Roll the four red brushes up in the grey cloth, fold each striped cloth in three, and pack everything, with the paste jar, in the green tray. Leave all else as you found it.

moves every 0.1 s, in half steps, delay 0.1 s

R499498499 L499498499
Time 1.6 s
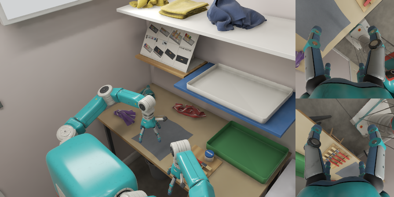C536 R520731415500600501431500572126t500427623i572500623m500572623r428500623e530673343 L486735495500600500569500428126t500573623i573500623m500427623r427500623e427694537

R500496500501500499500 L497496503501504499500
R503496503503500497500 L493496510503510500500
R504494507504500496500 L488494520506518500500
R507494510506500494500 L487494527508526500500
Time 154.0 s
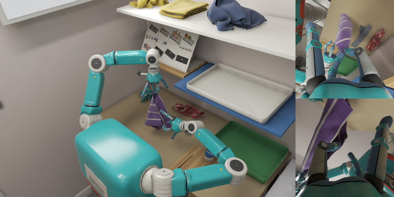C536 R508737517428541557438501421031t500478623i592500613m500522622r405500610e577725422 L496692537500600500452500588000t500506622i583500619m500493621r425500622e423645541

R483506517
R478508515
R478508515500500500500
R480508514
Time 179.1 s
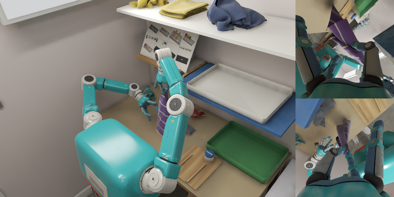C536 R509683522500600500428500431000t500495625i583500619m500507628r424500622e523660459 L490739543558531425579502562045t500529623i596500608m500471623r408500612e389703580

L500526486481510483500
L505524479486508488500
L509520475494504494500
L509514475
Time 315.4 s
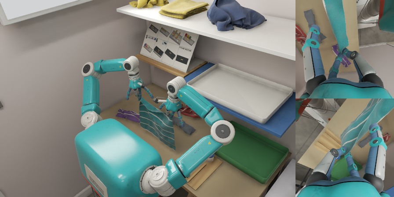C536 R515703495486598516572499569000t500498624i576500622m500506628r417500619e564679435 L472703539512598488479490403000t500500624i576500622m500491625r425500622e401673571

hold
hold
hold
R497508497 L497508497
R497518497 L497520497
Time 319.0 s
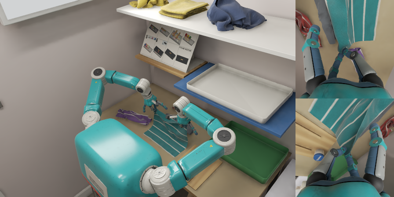C536 R536740515512595529572472563000t500498624i576500622m500506628r417500619e569696439 L493743558528595512483517403000t500500624i576500622m500491625r425500622e410686578

R508510509503500497500 L510510510503498500500
R514518514501500496500 L514516514
R518524516503502494500 L517520517503498500500
R519526517504502493500 L519524517504496501500
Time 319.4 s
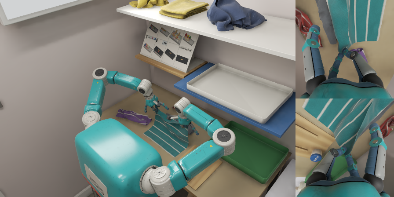C536 R539745518514594531571469563000t500498624i576500622m500506628r417500619e569698440 L496746561527595514484518403000t500500624i576500622m500491625r425500622e412688578

R519524517503502492500 L521524516506496500500
R518524519503500492500 L519522517506498500500
R518524519504500493500 L518522519504498501500
R519526517504500493500 L519524517504498501500
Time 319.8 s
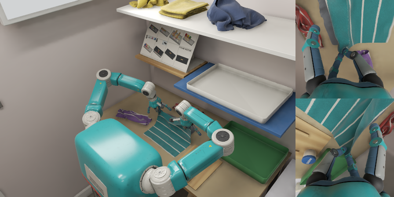C536 R543750522520592533570463561000t500498624i576500622m500506628r417500619e568701442 L500752565526595517486521403000t500500624i576500622m500491625r425500622e417691578

R519526517503502492500 L519524517504496501500
R518526519503502492500 L519524517504496501500
R517526517502500490500 L519524517506496503500
R518526516502500490500 L518524516504496504500
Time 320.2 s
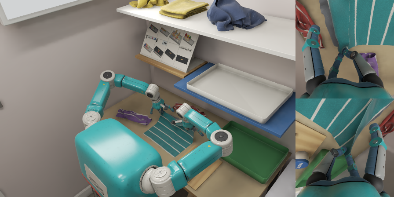C536 R548757527526590534568458560000t500498624i576500622m500506628r417500619e567704444 L505758569524595521489524404000t500500624i576500622m500491625r425500622e423694578

R515528516502500493500t500519487 L518524516504496504500
R507530507500500494500 L513528510504494504500
R496532496499500493500 L504530501504492507500
R486530488497500494500 L493528493504492507500
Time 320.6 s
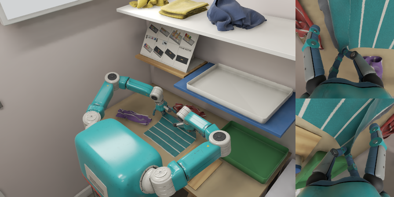C536 R550764528531589534565454560000t500498624i576500622m500506628r417500619e566708447 L508765572518595525492526404000t500500623i576500622m500491625r425500622e429697578

R482528484497500497500 L483528486503492509500
R479526478496500499500 L478524480501492510500e513502496
R476522476496500501500 L478520477500494508500e509502497
R475518477496500501500 L476516476498494507500e504502499
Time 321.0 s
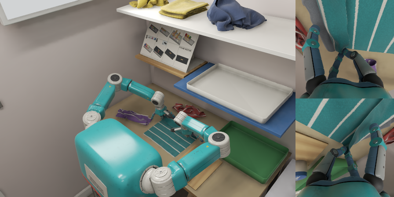C536 R546771524532590531565455562000t500498624i576500622m500506628r417500619e566710447 L504771568511596526495527404000t500500623i576500622m500491625r425500622e431698577

R475516477494500503500 L474516478497494508500
R476512478496500504500 L478512480497496508500
R478510480497500503500 L481510480497496506500
R483508483497500503500 L485506484497498506500
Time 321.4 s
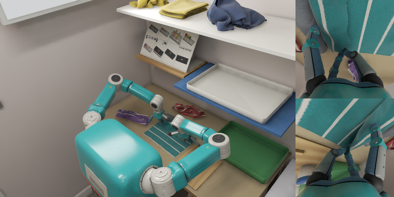C536 R541774520530591529566459563000t500498624i576500622m500506628r417500619e567712447 L499775564505597525498525403000t500500623i576500622m500491625r425500622e432699577

R487504490 L487504490499498504500
R494500494
L497498497
hold
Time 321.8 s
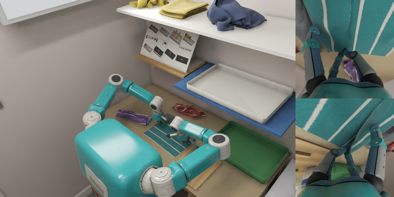C536 R539775518529592528566460563000t500498624i576500622m500506628r417500619e567713447 L497776562502597524498524403000t500500623i576500622m500491625r425500622e432700577

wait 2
R499498499 L499498499
R497500497 L496498496
R496502496 L493500496
R496500496 L493500496
R496500496 L493500496
